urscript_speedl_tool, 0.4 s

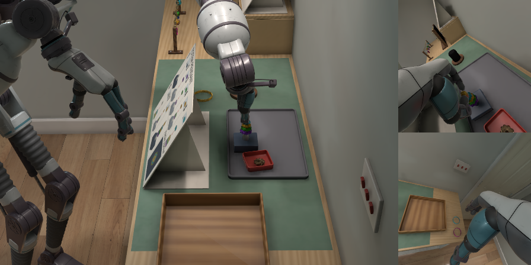R -232 730 1130, 0 100 0, 85 0 -52, 119, tips 21 -14 152, 30 130 154, 6 130 155. L 121 1035 1607, 1 100 -1, -9 -1 -100, 7, tips 24 -39 133, 26 -78 135, 8 -54 93. Base. Camera 1150, -1 56 83, 100 2 0

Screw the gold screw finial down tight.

speedl(in_tool([0.000, 0.000, 0.000, 0.00, 0.00, 0.00]), a=5) # right
rq_move(0) # right
set_thumb([0.000, 0.000, 0.000]) # right
set_index([0.000, 0.000, 0.000]) # right
set_middle([0.000, 0.000, 0.000]) # right
speedl(in_tool([0.000, -0.003, 0.001, 0.01, 0.01, -0.03]), a=5) # left
rq_move(240) # left
set_thumb([0.000, 0.000, 0.000]) # left
set_index([0.000, 0.000, 0.000]) # left
set_middle([0.000, 0.000, 0.000]) # left
set_base([0.000, 0.000, 0.000])
